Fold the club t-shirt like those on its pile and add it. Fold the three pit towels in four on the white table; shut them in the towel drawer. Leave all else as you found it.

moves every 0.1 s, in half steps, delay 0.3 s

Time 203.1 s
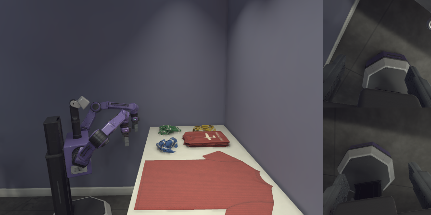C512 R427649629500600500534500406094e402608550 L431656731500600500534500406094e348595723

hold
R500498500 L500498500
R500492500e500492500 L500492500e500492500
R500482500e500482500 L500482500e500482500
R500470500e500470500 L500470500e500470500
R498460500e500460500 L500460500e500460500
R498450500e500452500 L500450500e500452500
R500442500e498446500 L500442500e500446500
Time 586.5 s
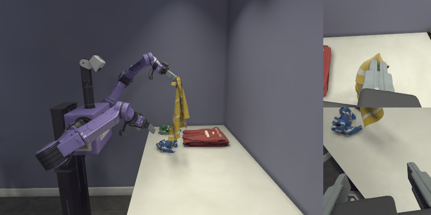C512 R478588522544565562581500442090e394583437 L522526585578557474468500405002e429527658

hold
hold
hold
hold
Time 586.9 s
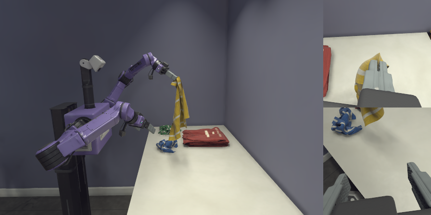C512 R478588522544565562581500442090e394583437 L522526585578557474468500405002e429527658

hold
hold
R507500504502498500500 L500502500500506500500
R514502507502496500497 L499504502500512500500
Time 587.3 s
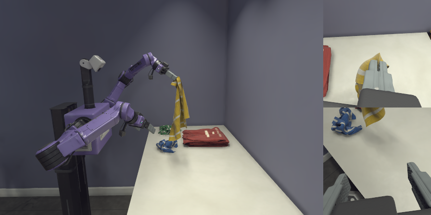C512 R478588522544565562581500442090e394583437 L522526585578557474468500405002e429527658

R526504512504492499500 L499510502500518500500
R533506517503490497500 L499512504500524500500
R538506520505490497500 L499514504500526500500
R538506520505490497496 L499514502500528500500
R538506520505488497500 L499514502500530500500
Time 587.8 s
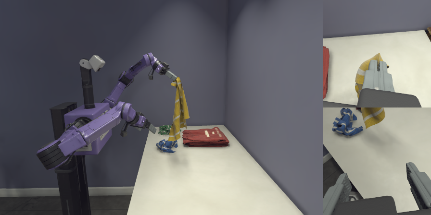C512 R480589523543564564583501444087e396582437 L522527585576557470463500407002e430528660

R540504519505488497500 L497514503500530500500
R540506519505488497500 L497514503500530500500
R540506519505488497496 L497514505498528500500
R538506520505490497500 L497514503498528500500
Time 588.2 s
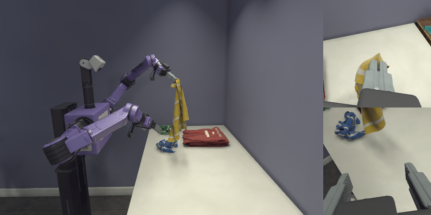C512 R486590526540561568586501449083e401578438 L522529586571557459449500414002e432533665

R538506520507490496500 L497514505500528500500
R538506520507490496500 L497514503500530500500
R540506519505488497496 L497514505500530500500e522534513
R540504519505488497500 L497514503500530500500e523532509
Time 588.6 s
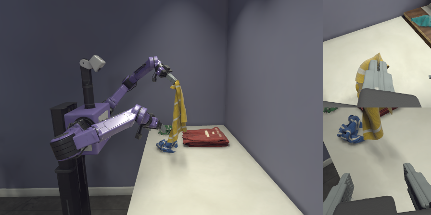C512 R492590529536559572589501455079e408575439 L522531586564557449437500422002e434538669

R540504519505488497500 L497514505500530500500e520530508
R538504520505490497500 L495514505500528500500e518528506
R537506518505490497496 L495514505500528500500
R537506518505490497500 L495514503500528500500
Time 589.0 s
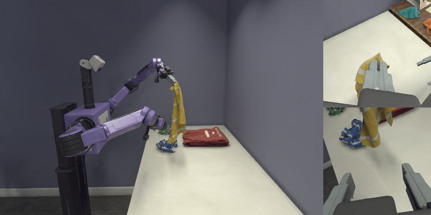C512 R499592533532555577592501462075e414572442 L521534587553557438424500435002e438543671

R537506518505488497500 L495514503500528500500
R530506515506490499500 L497512503500524500500
R523504511 L497508503500518500500
hold
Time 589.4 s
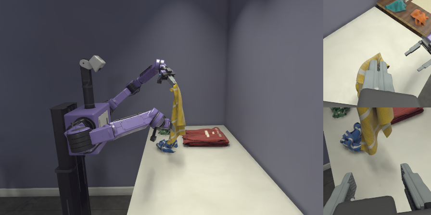C512 R505592536528553581595500468071e421571445 L520536588542557430414500449002e441547672

R505498503 L496502501
L498500500500502500500
hold
hold
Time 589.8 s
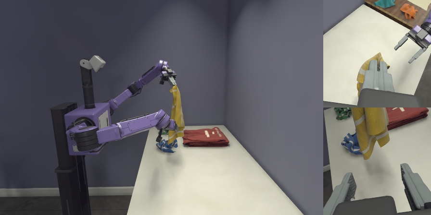C512 R510593538524550583596500472071e426571447 L520538588534557425409500459002e443549672

L500500500
hold
hold
hold
